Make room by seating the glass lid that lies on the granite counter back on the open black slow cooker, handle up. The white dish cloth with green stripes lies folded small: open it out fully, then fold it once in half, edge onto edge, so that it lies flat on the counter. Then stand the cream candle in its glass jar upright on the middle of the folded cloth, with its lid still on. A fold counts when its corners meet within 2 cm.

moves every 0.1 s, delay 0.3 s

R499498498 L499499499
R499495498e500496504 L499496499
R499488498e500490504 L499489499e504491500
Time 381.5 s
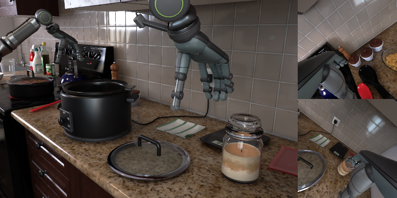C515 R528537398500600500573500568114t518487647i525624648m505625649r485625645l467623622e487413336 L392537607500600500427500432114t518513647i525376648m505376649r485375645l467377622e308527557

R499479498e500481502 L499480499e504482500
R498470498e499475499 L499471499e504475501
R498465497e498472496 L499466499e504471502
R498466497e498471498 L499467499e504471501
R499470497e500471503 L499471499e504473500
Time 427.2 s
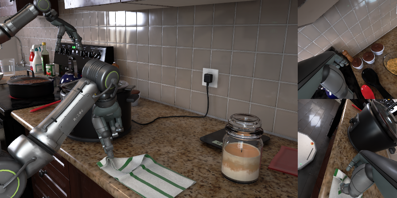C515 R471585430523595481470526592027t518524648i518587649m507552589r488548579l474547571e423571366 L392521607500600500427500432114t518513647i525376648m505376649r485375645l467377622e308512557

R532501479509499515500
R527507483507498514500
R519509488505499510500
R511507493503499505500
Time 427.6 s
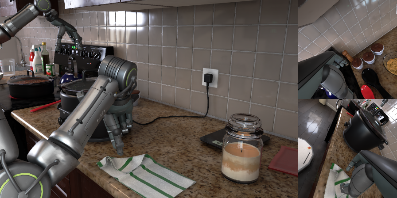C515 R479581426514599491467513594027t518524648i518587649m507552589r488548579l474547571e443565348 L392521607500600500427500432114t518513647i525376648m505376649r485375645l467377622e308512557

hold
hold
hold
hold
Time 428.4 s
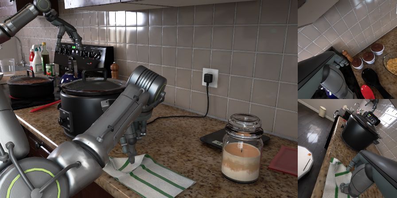C515 R486584422501600498464502593027t518524648i518587649m507552589r488548579l474547571e454558336 L392521607500600500427500432114t518513647i525376648m505376649r485375645l467377622e308512557

R501521497
R500516498
hold
hold
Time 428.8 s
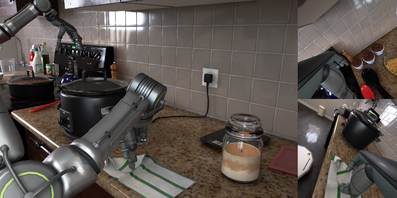C515 R486589422501600498466502594027t518524648i518587649m507552589r488548579l474547571e451559336 L392521607500600500427500432114t518513647i525376648m505376649r485375645l467377622e308512557

R500501499
hold
hold
R499500500t500503500i500498500
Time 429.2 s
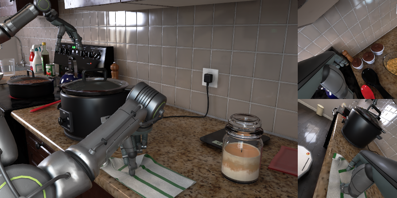C515 R486593422501600498467502595027t518524648i518587649m507552589r488548579l474547571e449560335 L392521607500600500427500432114t518513647i525376648m505376649r485375645l467377622e308512557

R499500502t500505500i500496500
R498500503499500500500
R498500503t500504500i500497500
R498500503t500504500i500497500
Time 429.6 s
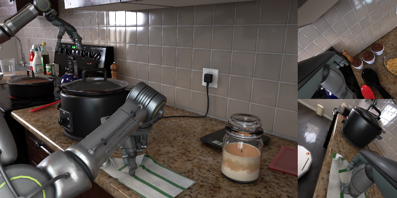C515 R486593422501600499467501595027t518525648i518586649m507552589r488548579l474547571e449560335 L392521607500600500427500432114t518513647i525376648m505376649r485375645l467377622e308512557

R498500503t500504500i500497500
R498500503t500504500i500497501
R498500503t500504500i500497501
R498500503t500504500i500497500
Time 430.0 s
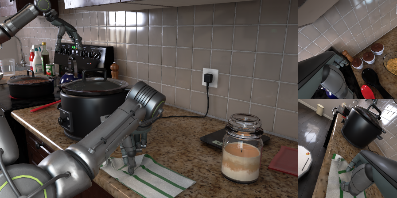C515 R486593423501600498468502595019t518530648i518581649m508552589r488548579l474547571e448561337 L392521607500600500427500432114t518513647i525376648m505376649r485375645l467377622e308512557

R499501503t500504500i500496500
R499501503499500500500t500504500i500496500
R499500503t500504500
R498500503t500504500i500497500
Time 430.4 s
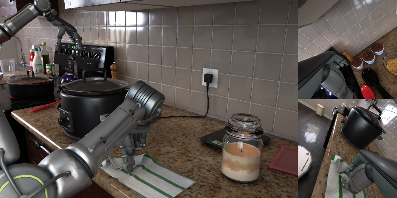C515 R485593424501600498468502595011t518535648i519576649m508552589r488548579l474547571e448562339 L392521607500600500427500432114t518513647i525376648m505376649r485375645l467377622e308512557

R498500503t500504500i500497500
R498500503499500499500t500505500i500497501
R499500502t500505500i500497501
Rt499505500i500497501
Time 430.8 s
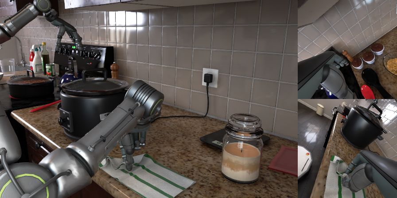C515 R485593426501600497468503595004t518540648i519571649m508552589r488548579l474547571e448562341 L392521607500600500427500432114t518513647i525376648m505376649r485375645l467377622e308512557

Rt500505500i501496500
Rt500506500i501495500
Rt500507499i501494499
Rt500508499i501493498
